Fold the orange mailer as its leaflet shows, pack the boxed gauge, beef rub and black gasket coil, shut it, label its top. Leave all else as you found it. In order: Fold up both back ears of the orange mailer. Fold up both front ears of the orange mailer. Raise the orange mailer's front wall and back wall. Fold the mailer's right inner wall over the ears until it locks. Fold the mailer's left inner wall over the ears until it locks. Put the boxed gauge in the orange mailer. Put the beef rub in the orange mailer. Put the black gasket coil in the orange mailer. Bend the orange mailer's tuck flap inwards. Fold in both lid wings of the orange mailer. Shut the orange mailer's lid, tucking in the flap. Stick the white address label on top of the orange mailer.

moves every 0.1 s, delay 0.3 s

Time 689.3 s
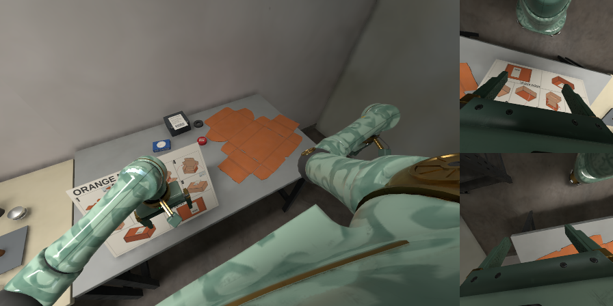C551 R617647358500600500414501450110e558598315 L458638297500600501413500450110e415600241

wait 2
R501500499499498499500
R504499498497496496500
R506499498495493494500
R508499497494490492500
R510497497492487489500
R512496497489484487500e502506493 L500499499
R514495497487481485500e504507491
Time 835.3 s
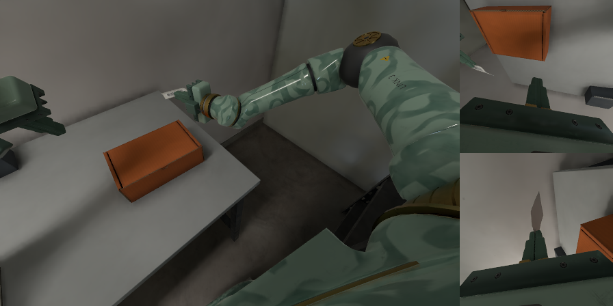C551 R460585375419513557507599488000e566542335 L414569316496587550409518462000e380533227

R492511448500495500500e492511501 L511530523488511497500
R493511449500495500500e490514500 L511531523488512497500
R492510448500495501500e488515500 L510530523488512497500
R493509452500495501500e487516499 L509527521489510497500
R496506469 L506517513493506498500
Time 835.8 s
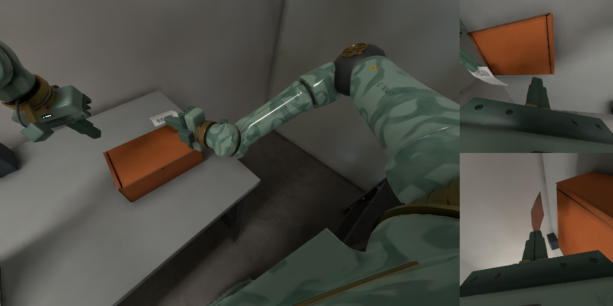C551 R456591348414513550509599488000e564546335 L420585329511596527404517478000e389539243

L503505504
R500500498500499500500
hold
hold
R500499500
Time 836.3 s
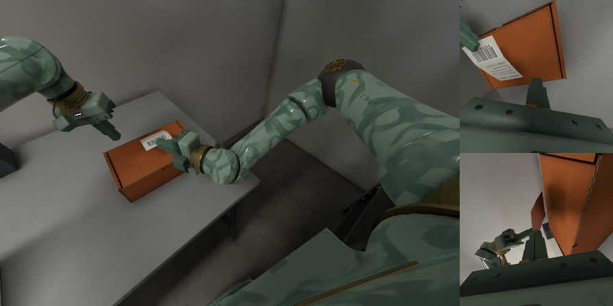C551 R454594332412513545508599489000e559553335 L423595336517598513403519487000e403544257

hold
R500504499 L506500504
R500513499 L517502511500501500500
R501518500 L526503517
R501517500499500499500 L529503519
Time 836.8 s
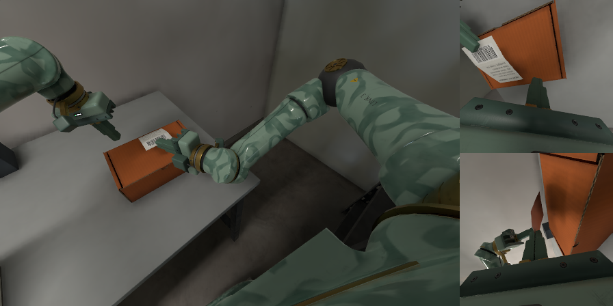C551 R454595332412513545509599489000e559553335 L423595336517598513403518487000e402544257

R501513500498500498500 L527505517
R500511499497500497500e496500500 L526508516
R500510499496500497500e496497501 L522515514
R500508500495500496500 L518522511
R500506500496500497500 L511524506
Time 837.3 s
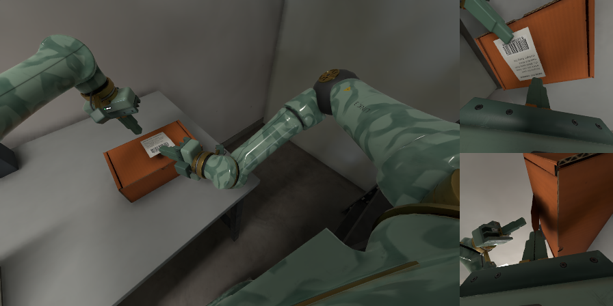C551 R454603332412515545510599487000e558557334 L436597345517598512402518488000e415545266

R500502499498500498500 L505517502
R500500499499500499512 L500511500
R500498499500500500500 L500506499
L500504499
R500498499 L500504500
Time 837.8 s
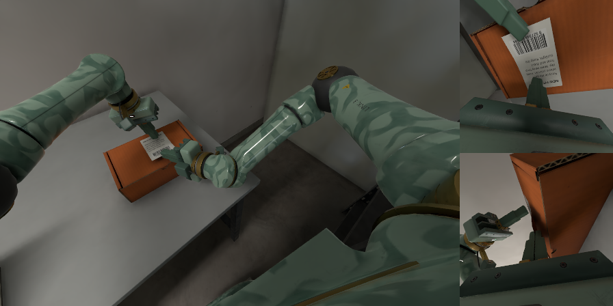C551 R454606332413522544515597481000e557556334 L442607349517598512402519488000e426550270

R508497495 L500504500
R522496488
R533491482e528496499
R533482483e529490499
R522482489 L498504500
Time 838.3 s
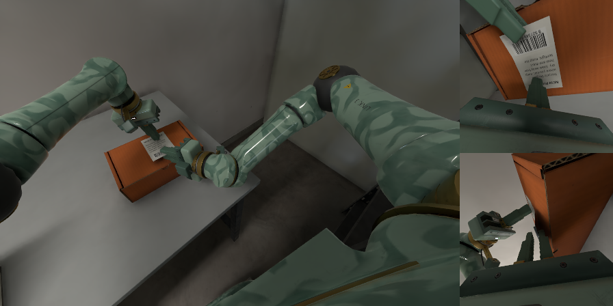C551 R455605332413522544515597481012e558556335 L443608349518598513403519488000e427551270

R511490495
hold
hold
hold
R499500500
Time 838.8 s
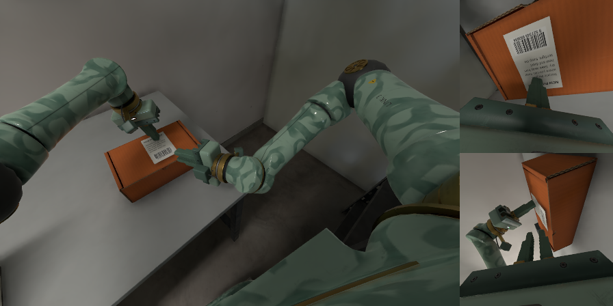C551 R467599325413522544515597481012e569553334 L443608349517598513403519488000e426551270

L498503499
L499496499
L501490496
L510491485
L518499475
L514507480e480501491
L506509491
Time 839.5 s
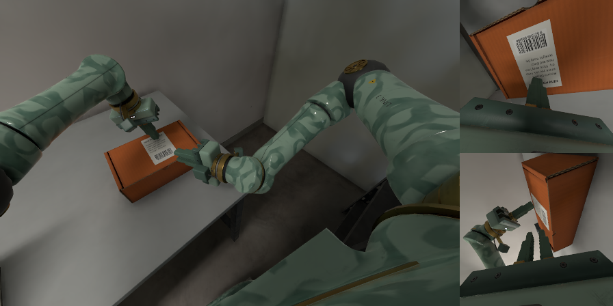C551 R467599325413522544515597481012e569553334 L444606348517598513402519488000e424550269

L502500497
L503490495
L512491485
L519499475
L514508480
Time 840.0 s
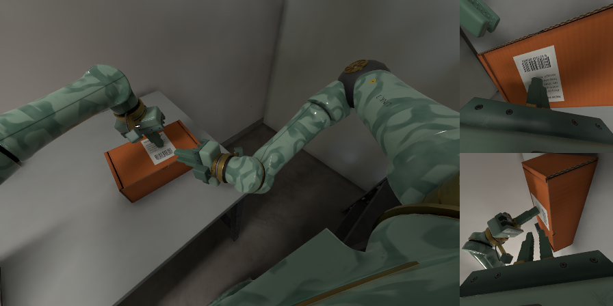C551 R467599325413522544515597481012e569553334 L448607341517598513402518488000e416550266

L505511492
L501508499
hold
hold
R502496499500500500540 L501494500
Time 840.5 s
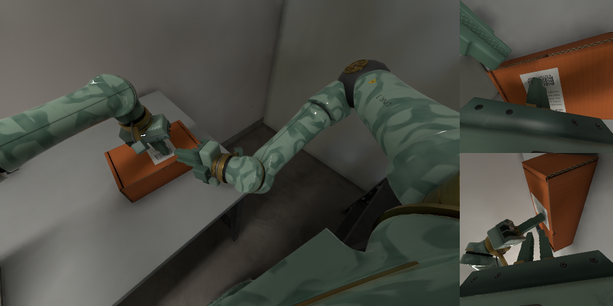C551 R467599325413522544515597481012e569553334 L454609334517598513402518488000e411550263

R504493498500500500540 L499484499500500500540
R504490498500500500530 L490470493500500500540
R504490498 L480461485500500500540
R504490497 L474459479500500500520
R504491497 L474461474
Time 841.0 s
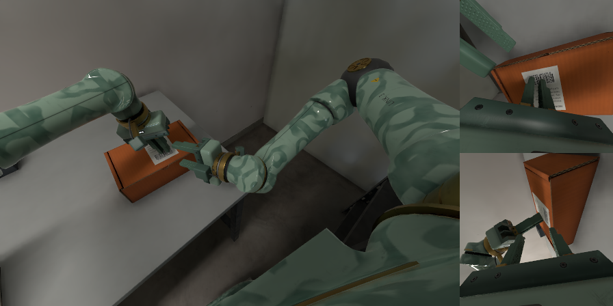C551 R468597325413522543515597481060e570552334 L453604333517598513402518488025e411549263

R504491497 L475462471
R504492498 L476465471
R502494499 L485478481
R501498499 L495492492
hold
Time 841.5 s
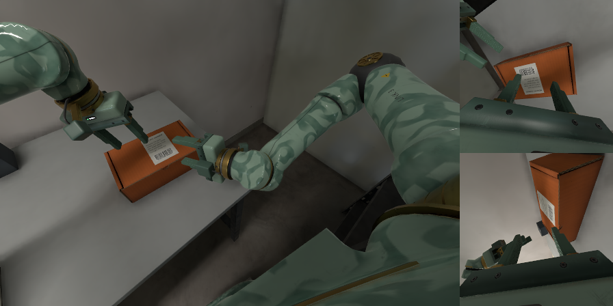C551 R470592324413522543515597481060e573549333 L441584321517598514402518488060e397537252

hold
R500499499
hold
hold
hold
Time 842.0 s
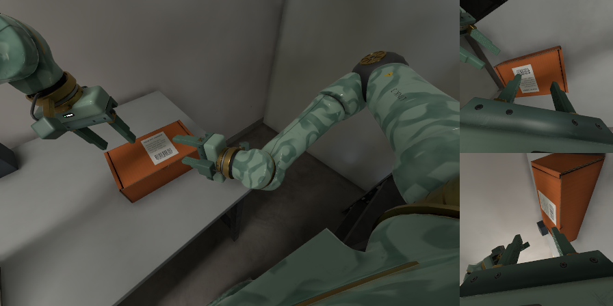C551 R470592323413522543515597481060e574549333 L438581318517598513402518488060e393534248

hold
hold
hold
hold
hold
